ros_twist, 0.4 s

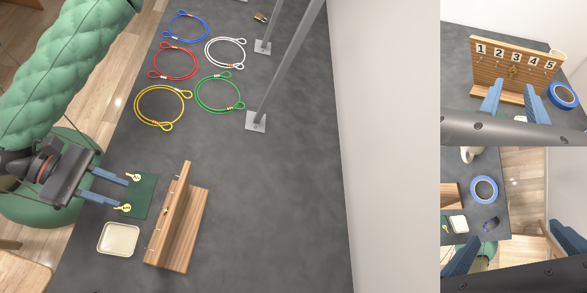R 611 -645 313, 0 0 -100, 0 -100 0, 110. L 574 -295 178, 91 -18 -37, -20 -98 0, 34. Camera 714 -434 694, 11 46 -88, 99 4 15

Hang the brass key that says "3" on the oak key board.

finished: true
